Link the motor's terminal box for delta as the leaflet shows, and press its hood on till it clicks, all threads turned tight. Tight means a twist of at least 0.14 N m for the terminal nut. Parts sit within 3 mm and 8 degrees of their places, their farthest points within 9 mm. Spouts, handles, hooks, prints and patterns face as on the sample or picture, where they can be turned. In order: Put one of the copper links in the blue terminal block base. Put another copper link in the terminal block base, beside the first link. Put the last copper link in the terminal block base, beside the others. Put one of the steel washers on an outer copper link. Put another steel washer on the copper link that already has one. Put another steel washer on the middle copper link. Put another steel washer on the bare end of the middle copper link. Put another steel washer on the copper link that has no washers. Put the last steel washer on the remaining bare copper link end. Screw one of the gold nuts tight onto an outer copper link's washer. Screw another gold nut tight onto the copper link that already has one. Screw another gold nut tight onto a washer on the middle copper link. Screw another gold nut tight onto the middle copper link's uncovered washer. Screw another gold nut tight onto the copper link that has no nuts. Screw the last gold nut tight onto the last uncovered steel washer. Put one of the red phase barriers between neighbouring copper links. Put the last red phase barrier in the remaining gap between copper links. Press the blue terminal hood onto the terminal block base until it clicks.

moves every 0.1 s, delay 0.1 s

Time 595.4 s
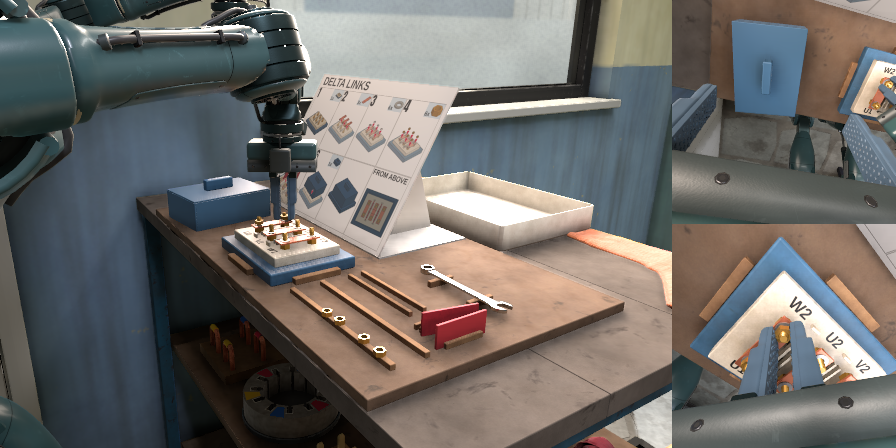C518 R478572482500600500598500479013e481504408 L452525526500600500553500415110e380492521

R501500502501555499500
R502500502501556499500
R502500502501556499500
R502500502502556499500e499493501
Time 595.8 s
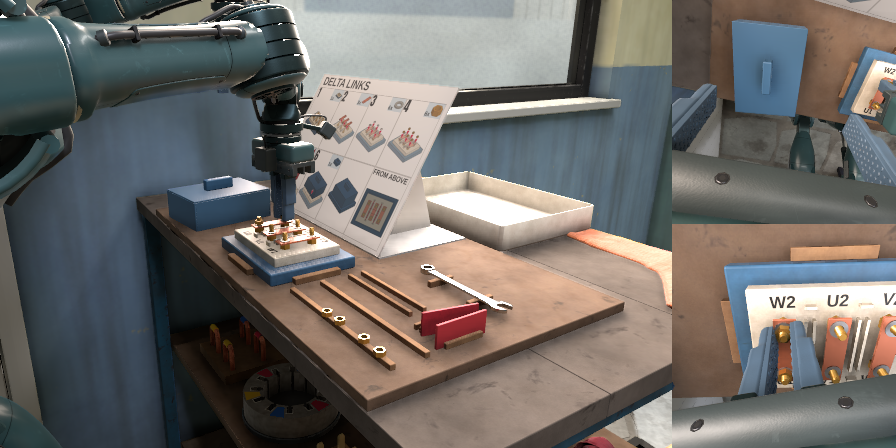C518 R477572482500600500553500415013e480503408 L452525526500600500553500415110e380492521

R502500502502555499500
R502500502501555500500
R502500502501556500500
R502500501501556499500
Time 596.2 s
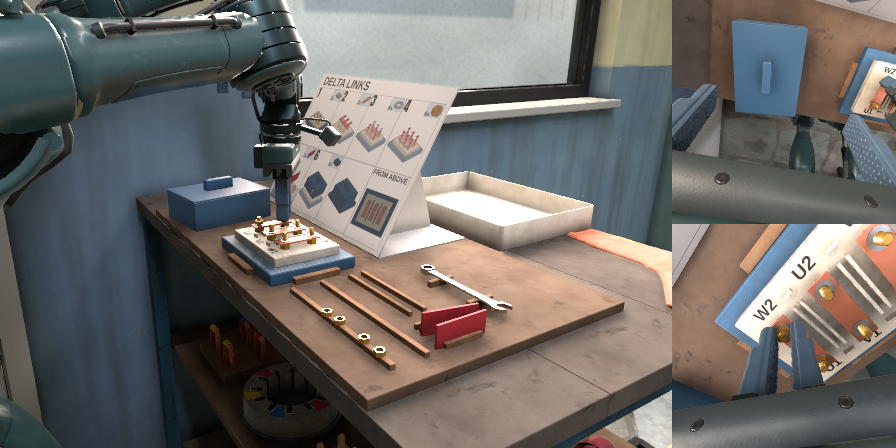C518 R477572482500600500475500403013e480501409 L452525526500600500553500415110e380492521

R502500501501556499500
R502500501501554499500
R502500501501544499500
R502500501501533499510
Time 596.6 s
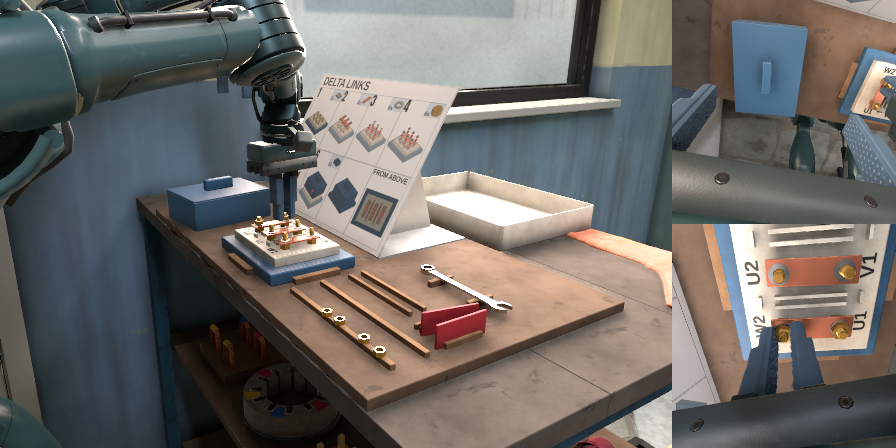C518 R477572482500600500416500445013e479499409 L452525526500600500553500415110e380492521

R502500500501518499507
hold
hold
R500500500500498500500
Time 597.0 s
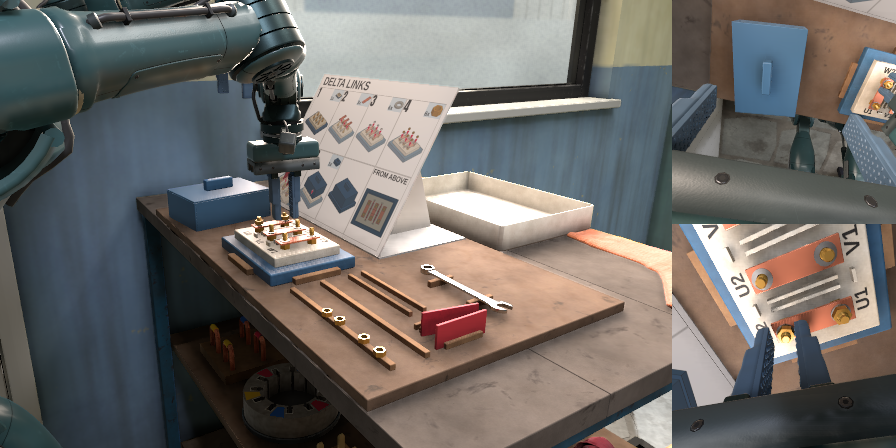C518 R478572482501600501409501459020e479499409 L452525526500600500553500415110e380492521

R500500500500489500500
R500500500500477500500
R500500500499462500500
R500500500499451500500
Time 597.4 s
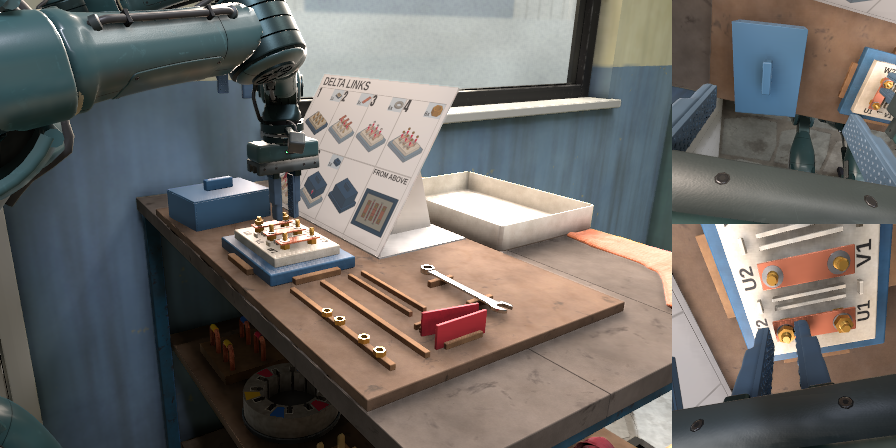C518 R478572482501600501426501433020e479499409 L452525526500600500553500415110e380492521

R499500500500445500500
R500500500500444500500
R500500500499445500500
R500501500499444499500
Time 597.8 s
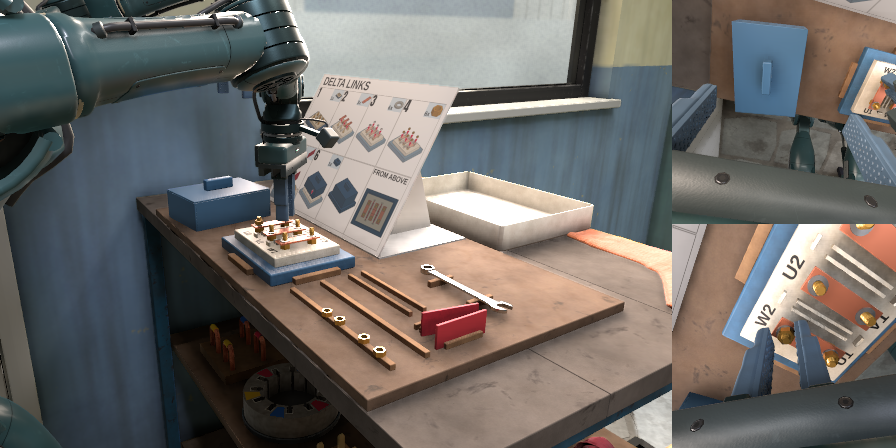C518 R478572482500600500496500400020e480502409 L452525526500600500553500415110e380492521

R499500500500444499500
R500500500500445500500
R500500500499445500500
R500501500499445500500
